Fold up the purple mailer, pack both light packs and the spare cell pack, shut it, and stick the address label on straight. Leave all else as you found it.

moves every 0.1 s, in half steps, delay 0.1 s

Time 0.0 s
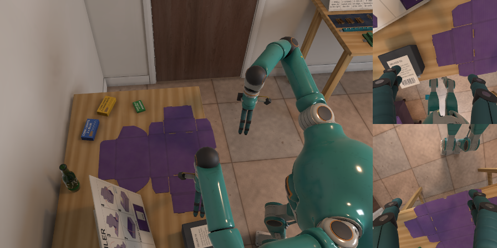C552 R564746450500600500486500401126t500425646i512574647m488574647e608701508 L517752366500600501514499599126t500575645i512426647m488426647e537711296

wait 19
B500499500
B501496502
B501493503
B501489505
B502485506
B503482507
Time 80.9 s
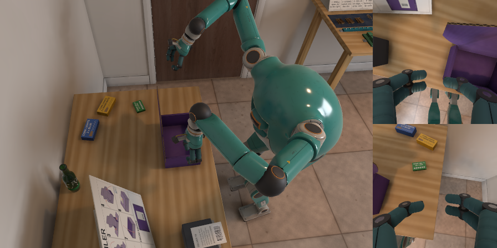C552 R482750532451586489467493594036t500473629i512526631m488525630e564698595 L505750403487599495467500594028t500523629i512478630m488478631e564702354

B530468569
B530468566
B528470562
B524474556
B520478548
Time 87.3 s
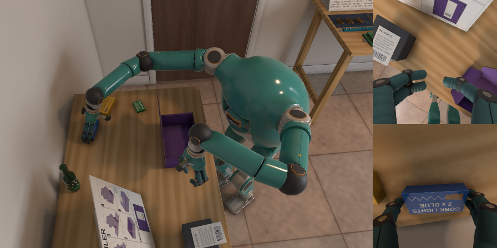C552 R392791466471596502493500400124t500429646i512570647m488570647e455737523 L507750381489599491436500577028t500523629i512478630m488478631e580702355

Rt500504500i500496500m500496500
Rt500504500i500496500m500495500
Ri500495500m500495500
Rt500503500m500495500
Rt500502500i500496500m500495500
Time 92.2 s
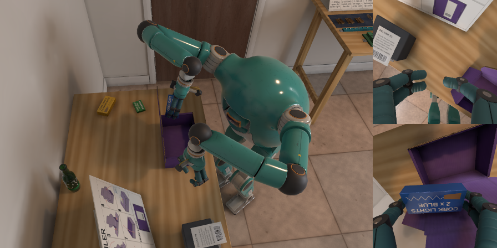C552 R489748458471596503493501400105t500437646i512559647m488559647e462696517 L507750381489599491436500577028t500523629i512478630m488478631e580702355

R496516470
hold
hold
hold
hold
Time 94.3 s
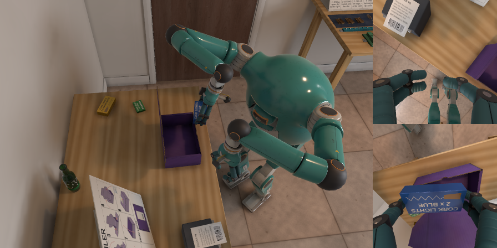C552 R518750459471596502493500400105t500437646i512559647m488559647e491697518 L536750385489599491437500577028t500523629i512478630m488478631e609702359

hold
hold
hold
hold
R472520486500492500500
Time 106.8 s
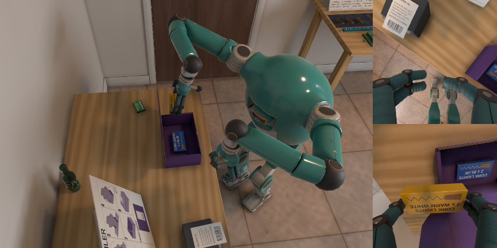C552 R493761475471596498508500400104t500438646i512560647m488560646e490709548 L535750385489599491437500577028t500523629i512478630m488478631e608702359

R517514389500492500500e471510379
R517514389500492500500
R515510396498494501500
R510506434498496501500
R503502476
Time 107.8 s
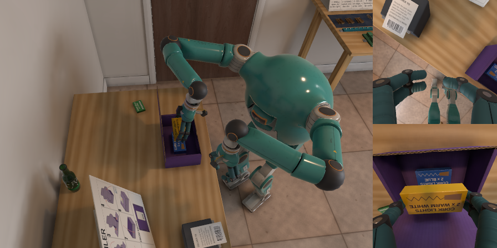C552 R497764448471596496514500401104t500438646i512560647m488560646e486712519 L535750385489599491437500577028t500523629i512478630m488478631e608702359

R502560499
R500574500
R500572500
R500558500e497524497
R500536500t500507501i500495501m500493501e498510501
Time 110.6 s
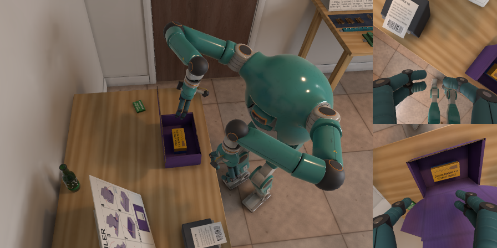C552 R498740463474597501488497401083t500446645i512546647m488546646e492696534 L535750385489599491437500577028t500523629i512478630m488478631e608702359

R491420557499526496500t500498500m500498500
R482432561499526496500t500501500i500494500m500495500
R467448566499526496500t500503500i500499500m500499500
R453464570499528496500t500506500e515502554
R442480574499528496500t500503500i500499500m500499500e522500562
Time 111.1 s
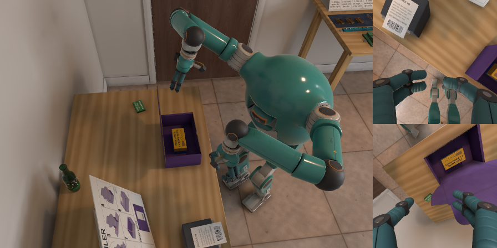C552 R492721480479598504464496407073t500452646i512542647m488542646e497693548 L535750385489599491437500577028t500523629i512478630m488478631e608702359

R434494574499526496500t500505500i500496500m500496500e524502562
R429508567499526496500t500501500i500499500m500499500e516514549
R429522559499526498500t500501500i500502500m500502500e509522539
R433540545499526498500
R437554533499526496500
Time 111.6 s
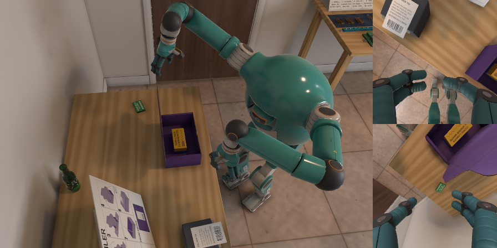C552 R474723498484598508441497419069t500455646i512542647m488542646e500697560 L535750385489599491437500577028t500523629i512478630m488478631e608702359

R441570519499526496500
R444584508499528498500
R446590503499528498500
R448594500497526499500
R447596498497526499500
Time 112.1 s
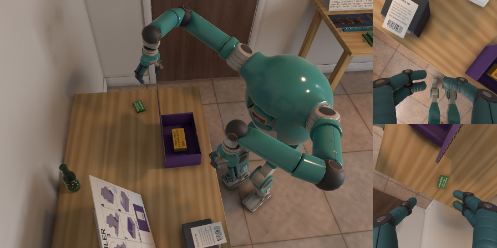C552 R459744503490599510423499437071t500455646i512543647m488543646e498703561 L535750385489599491437500577028t500523629i512478630m488478631e608702359

R447596498499526498500e485512480
R447596498499526496500e481518475
R451586497497524497500
R468554500497516499500
R490518501
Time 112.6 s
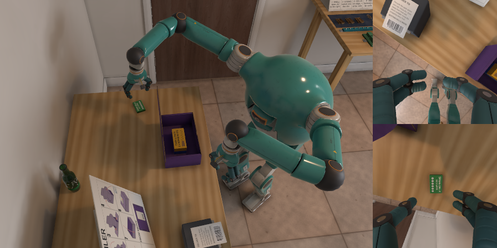C552 R446767502495599511411501455071t500455646i512543647m488543646e494707556 L535750385489599491437500577028t500523629i512478630m488478631e608702359

hold
R502498499
hold
hold
R501536504
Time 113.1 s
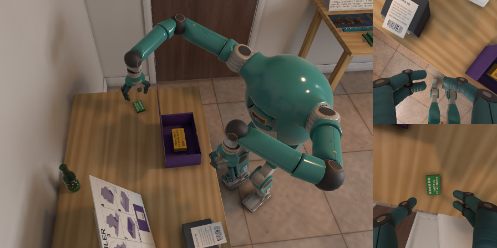C552 R445770502495599511410500457071t500455646i512543647m488543646e493708555 L535750385489599491437500577028t500523629i512478630m488478631e608702359

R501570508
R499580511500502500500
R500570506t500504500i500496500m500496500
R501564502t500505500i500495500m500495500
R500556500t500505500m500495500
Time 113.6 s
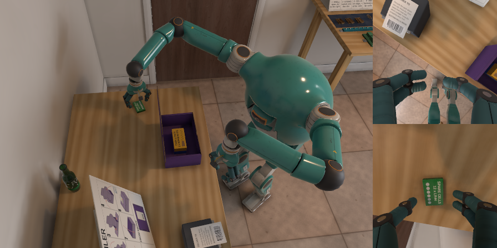C552 R445787504495599511409500458068t500457646i512542647m488542646e493712556 L535750385489599491437500577028t500523629i512478630m488478631e608702359

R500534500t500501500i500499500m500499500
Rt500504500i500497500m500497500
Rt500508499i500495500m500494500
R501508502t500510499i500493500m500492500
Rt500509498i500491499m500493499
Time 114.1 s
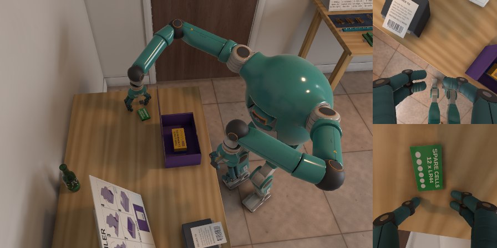C552 R445792504494599510409499458056t500464645i512538646m488536646e492714555 L536750385489599491437500577028t500523629i512478630m488478631e608702359

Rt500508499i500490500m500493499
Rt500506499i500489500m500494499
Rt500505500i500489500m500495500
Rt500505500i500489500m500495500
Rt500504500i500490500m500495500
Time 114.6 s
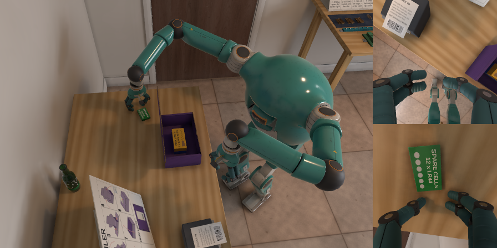C552 R444792504494599510409498458037t500475644i512532646m488527646e492714555 L536750385489599491437500577028t500523629i512478630m488478631e608702359

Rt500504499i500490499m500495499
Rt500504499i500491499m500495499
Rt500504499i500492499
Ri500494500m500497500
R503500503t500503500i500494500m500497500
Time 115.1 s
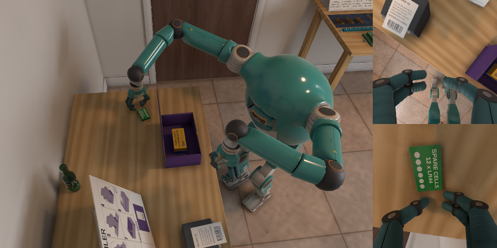C552 R445792504494599510409499458024t500481643i512523645m488520645e492714555 L535750385489599491437500577028t500523629i512478630m488478631e608702359

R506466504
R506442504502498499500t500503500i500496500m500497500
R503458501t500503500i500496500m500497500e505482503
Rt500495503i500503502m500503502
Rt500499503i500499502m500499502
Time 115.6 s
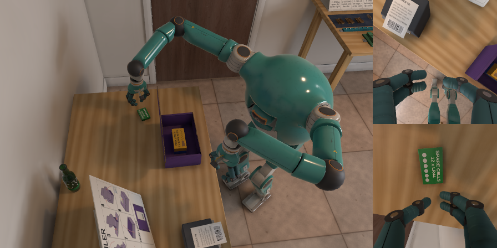C552 R446784505494599511410500457015t500484643i512517645m488517645e493712557 L536750385489599491437500577028t500523629i512478630m488478631e608702359

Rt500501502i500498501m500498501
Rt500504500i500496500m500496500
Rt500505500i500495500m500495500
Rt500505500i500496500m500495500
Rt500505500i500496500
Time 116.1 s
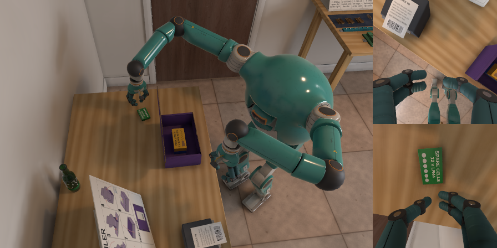C552 R445784505495599511410500457011t500486645i512514646m488514647e493711556 L535750385489599491437500577028t500523629i512478630m488478631e608702359

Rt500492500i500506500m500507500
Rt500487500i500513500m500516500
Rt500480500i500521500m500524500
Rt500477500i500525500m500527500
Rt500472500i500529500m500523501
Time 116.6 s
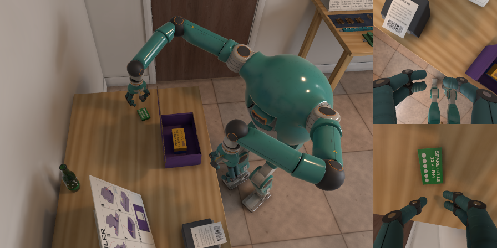C552 R445784505495599511410500457038t500473646i512527647m488529647e493711556 L535750385489599491437500577028t500523629i512478630m488478631e608702359

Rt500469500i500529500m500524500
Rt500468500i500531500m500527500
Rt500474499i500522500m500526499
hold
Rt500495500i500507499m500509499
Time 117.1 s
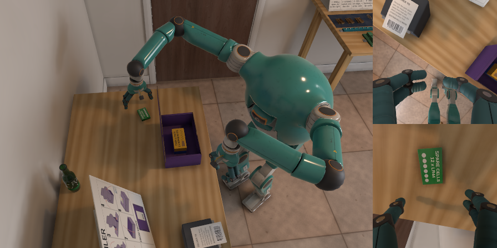C552 R445784505495599511410500457123t500429646i512569647m488569647e493711556 L535750385489599491437500577028t500523629i512478630m488478631e608702359

Rt500499500
Rt500498500
R501498497500510500500t500507500i500493500m500493500
R505490490498532501500t500512500i500488500m500488500
R508482485497550499500i500488500m500489500
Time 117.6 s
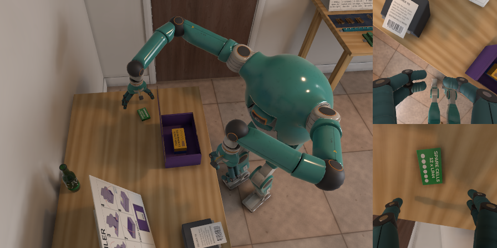C552 R446783504496599511405499467118t500432646i512567647m488567647e493711556 L535750385489599491437500577028t500523629i512478630m488478631e608702359

R508480485497558499500t500509499i500489499m500489499
R507480483497560499500t500506500i500496500m500496500
R509482482497558499500t500505500i500496500m500496500
R509482482500558500500t500497500i500498500
R509482482500558500500i500499500m500499500e498488486
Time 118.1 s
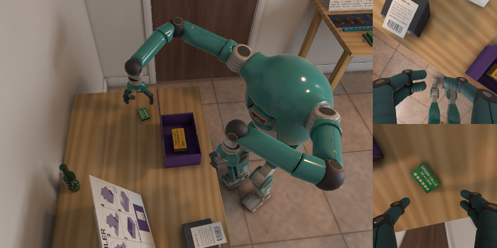C552 R448778499502600510402500522099t500441646i512557647m488558647e492710553 L535750385489599491437500577028t500523629i512478630m488478631e608702359

R507480483499558498500t500499500
R508480485499560498500t500505500i500497500m500497500
R508482485501558497500t500502500i500499500m500500499
R509482482502558499500t500505500i500497500m500497500
R509480482502558499500t500501499i500501500m500501500
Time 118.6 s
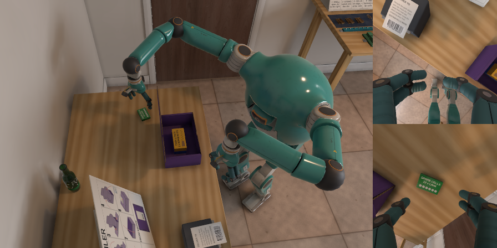C552 R450773495507599507424501566097t500442646i512555647m488556646e491709550 L535750385489599491437500577028t500523629i512478630m488478631e608702359

R509480482501560497500m500500501
R506484487501550497500m500501500
R504492494501526497500
R501498497502508499500
hold
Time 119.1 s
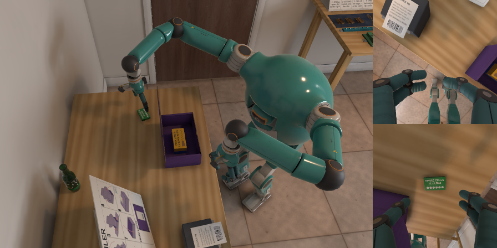C552 R452770492511599505456500590096t500443645i512556647m488556647e491708548 L535750385489599491437500577028t500523629i512478630m488478631e608702359

hold
R498536501e501504502
R498570501e495514497
R498578501e492522494
R497570499t500505500i500496500m500496500e494520496
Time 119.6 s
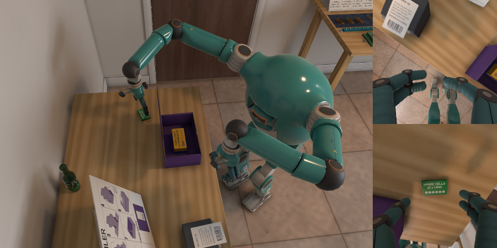C552 R452779492511599506456500590096t500443645i512556647m488556647e490709547 L535750385489599491437500577028t500523629i512478630m488478631e608702359

R500564500t500506500i500495500m500495500
R500554500i500495500m500495500
R500532500i500496500m500495500
hold
Rt500502500m500498500
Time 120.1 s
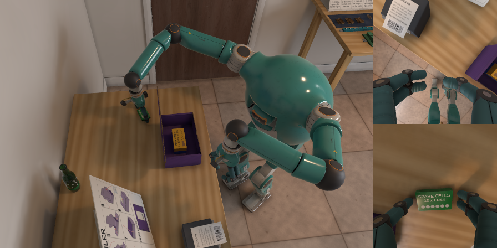C552 R452792492510599506456499590085t500448645i512551646m488550647e488714546 L536750385489599491437500577028t500523629i512478630m488478631e608702359

R500506500t500501501i500495501m500497500
R500506500497500499500t500505501i500492501m500495500
Rt500508500i500489500m500492500
Rt500508500m500493500
Rt500506500i500488501m500494500
Rt500505500i500488501m500495500
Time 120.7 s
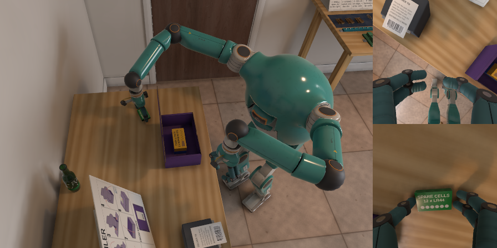C552 R452792492510599506456499590074t500455646i512549646m488543646e489714546 L536750385489599491437500577028t500523629i512478630m488478631e608702359

Rt500506500i500488501m500495500
Rt500507499i500486500m500493499
Rt500507499m500492499
Rt500507499i500487500m500491499
Rt500508499i500490500m500489499
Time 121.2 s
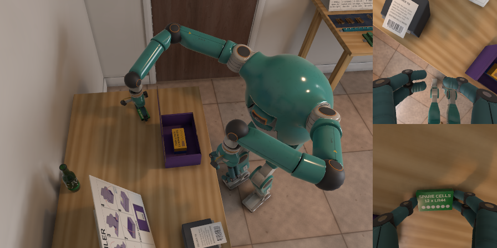C552 R451792492510599506457499590066t500459645i512543646m488541646e489714546 L536750385489599491437500577028t500523629i512478630m488478631e608702359

R503498497
R503458497497496497500
R502412499497490499500
R501388502497478499500
R503386501498466501500e512462505
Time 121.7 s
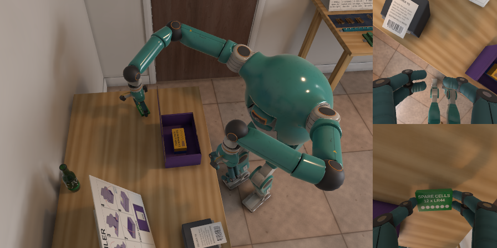C552 R452780492510599506452500587065t500458645i512540646m488540646e490711547 L535750385489599491437500577028t500523629i512478630m488478631e608702359

R502386499498458501500i500494500
R500388500498456501500
R501390502498456501500
R503390501498456501500
R503388501498456501500
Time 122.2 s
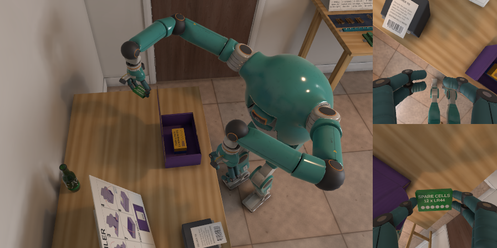C552 R452749492507600506422501562065t500458645i512540646m488540646e492703547 L535750385489599491437500577028t500523629i512478630m488478631e608702359

R500388500498456501500e508462474
R500390500498456501500e511458469
R503392497498456501500e520442466
R507398496498458501500e531428465
R513402489497456503500e537422465
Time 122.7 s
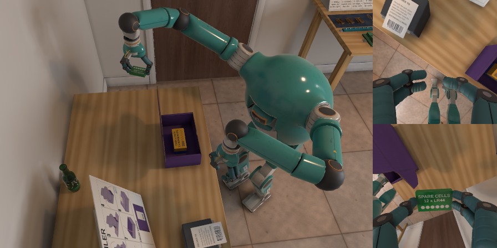C552 R452719491504600506403502525065t500458645i512540646m488540646e495691540 L535750385490599491437500577028t500523629i512478630m488478631e608702359

R524420477499456503500e538434467
R535440465499456503500e532448471
R549460450499456503500e525464479
R562476440501456502500e516478484
R572490430501456502500e511484482
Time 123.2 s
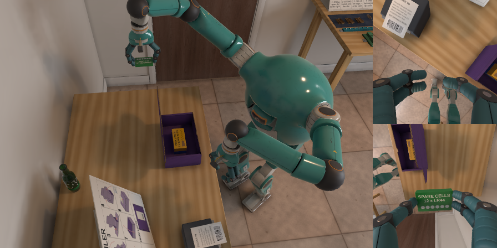C552 R463701480499600505402500480065t500458645i512540646m488540646e505674531 L535750385489599491437500577028t500523629i512478630m488478631e608702359

R578498424501458502500e512486479
R580500422500458500500e512484471
R580500422498456501500e512484467
R575506425498456501500e512488465
R570512431501458502500e507494464
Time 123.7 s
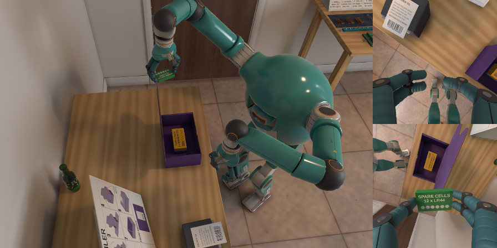C552 R483701461496600504416499446065t500458645i512540646m488540646e507671526 L535750385489599491437500577028t500523629i512478630m488478631e608702359

R561526440501458502500e492508469
R546546454500456500500e483518480
R530566469500456500500
R519582481501458502500
R510596491501458502500
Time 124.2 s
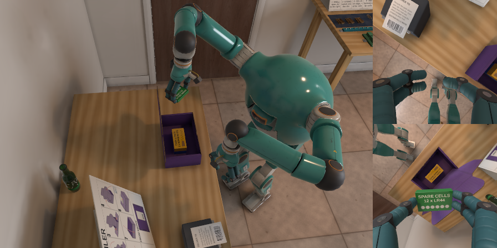C552 R496713448493600503445498417065t500458645i512540646m488540646e506673519 L535750385489599491437500577028t500523629i512478630m488478631e608702359

R503608495501456502500e471536516
R497612499501456502500e473536515
R498610501501458504500
R498612501503458503500
R500612500503456501500
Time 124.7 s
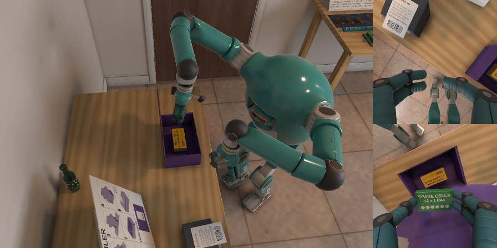C552 R497742448489599501483499402065t500458645i512540646m488540646e498683522 L535750385489599491437500577028t500523629i512478630m488478631e608702359

R500610500501456502500e479538500
R498602501501460502500
R500562500501476502500
hold
hold
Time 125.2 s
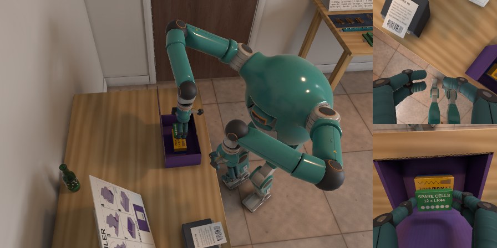C552 R497766448488599498515500401065t500458645i512540646m488540646e492693521 L535750385489599491437500577028t500523629i512478630m488478631e608702359

hold
hold
hold
R500524500
R500548500
R498552501
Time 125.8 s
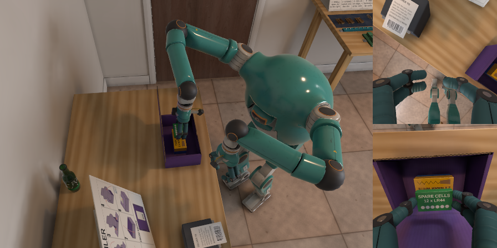C552 R497769448488599498514500401065t500458645i512540646m488540646e491695520 L535750385489599491437500577028t500523629i512478630m488478631e608702359

R498544501500498500500
R500536500
R502526499t500507500i500495500m500493500e498504494
R502514499t500502500i500498500m500498500
Rt500499500i500501500m500501500
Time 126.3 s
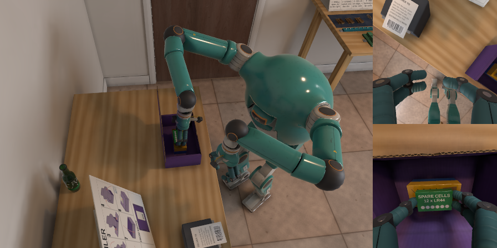C552 R497779448488599498515500401066t500457645i512540646m488540647e490698519 L535750385489599491437500577028t500523629i512478630m488478631e608702359

Rt500498500i500503500m500502500
Rt500497500i500504500m500504500
Rt500496500i500506501m500505500
Rt500493500i500511501m500508500
Rt500495500i500512501
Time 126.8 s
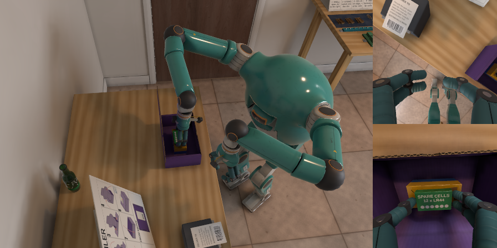C552 R497779448488599498515500401072t500454645i512541646m488543647e490698519 L535750385489599491437500577028t500523629i512478630m488478631e608702359

Ri500512500
Ri500510500
Ri500508499
hold
Ri500502500
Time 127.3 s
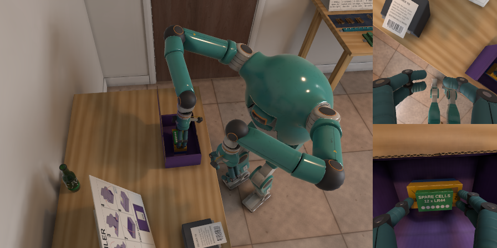C552 R497779448488599498515499401085t500449646i512553647m488549647e490698519 L535750385489599491437500577028t500523629i512478630m488478631e608702359

Ri500496500
Ri500494501
R498492501i500494501 L503504503
R498458501i500495501 L522530516
R501418502i500497500 L544556532
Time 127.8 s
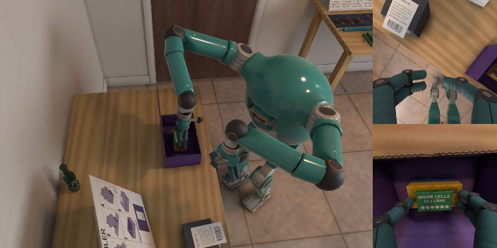C552 R497778448488599498515500401084t500449646i512551647m488549647e491697520 L536751386489599491437500577028t500523629i512478630m488478631e609703358

R503398501i500499500 L557568538
R502398499i500501500e519460513 L554562537
R500400500e521460506 L533540523
R501408502e519466506 L509514508
R501442502
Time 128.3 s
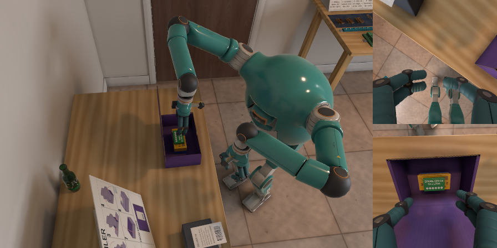C552 R497754448488599498515500401084t500449646i512550647m488549647e494689523 L547765394489599491437500577028t500523629i512478630m488478631e614707356

hold
R499500498
hold
B500500499
B500502492
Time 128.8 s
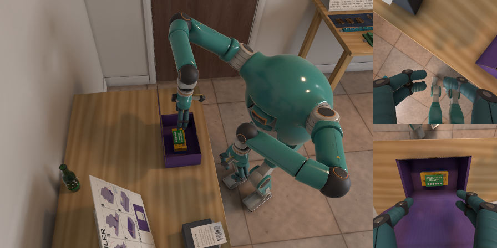C552 R497746448488599498515500401084t500449646i512550647m488550647e496686523 L547765394489599491437500577028t500523629i512478630m488478631e614707356

B499504479
B499507464
B498510451
B498512440
R502500499 B498513433
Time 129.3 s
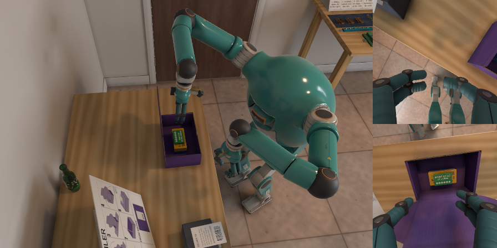C552 R495746461488599500503500400084t500449646i512550647m488550647e505686538 L538765401488599492447500585028t500523629i512478630m488478631e597707355

B499515428
B498515428
B498514431
B498512437
B499510447
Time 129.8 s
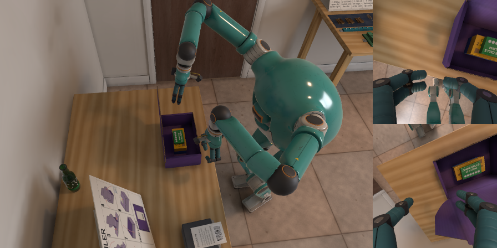C552 R496746486488599503479500402084t500449646i512550647m488550647e522686556 L524765417487599495468500595028t500523629i512478630m488478631e572707358

B499508458
B499506472
B500503487
hold
hold
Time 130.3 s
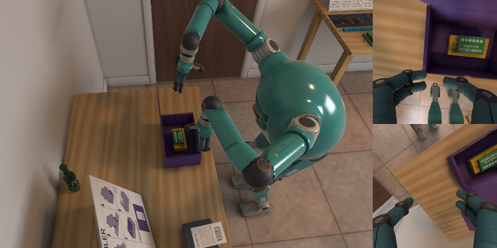C552 R499746500488599504466500406084t500449646i512550647m488550647e534686566 L517765428486599497482500598028t500523629i512478630m488478631e557707363

L500500500
hold
hold
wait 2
Lt500504504i500496504m500496504
Lt500516513i500482513m500482513
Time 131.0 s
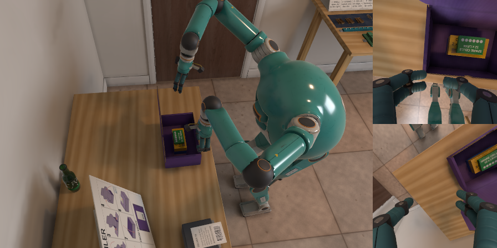C552 R499746500488599504466500406084t500449646i512550647m488550647e534686566 L517765428486599497482500598028t500523629i512478630m488478631e557707363

Lt500536518i500463517m500463517
Lt500543512i500459512m500459512
Li500466503m500466503
Lt500518499
Lt500509498i500491498m500492498
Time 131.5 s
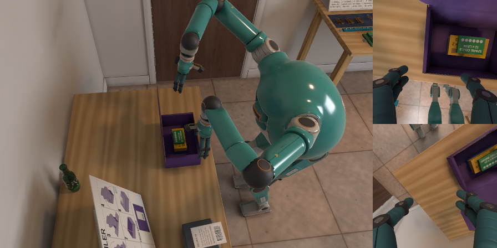C552 R499746500488599504466500406084t500449646i512550647m488550647e534686566 L517765428486599497482500598114t500566647i512435648m488434648e557707363

Lm500497499
Rt500503500i500499500m500498500 Lt500500499i500502500m500502500
R492492494483510493500t500511500i500490500m500489500 L484506490494502506500t500487499i500512500m500511500
R481484487463524485500t500512500i500489500m500488500 L466514480488506514500t500487500i500513500m500512500
R473482488453532479500i500489500m500488500 L454518475485506518500t500489500i500511500m500511500
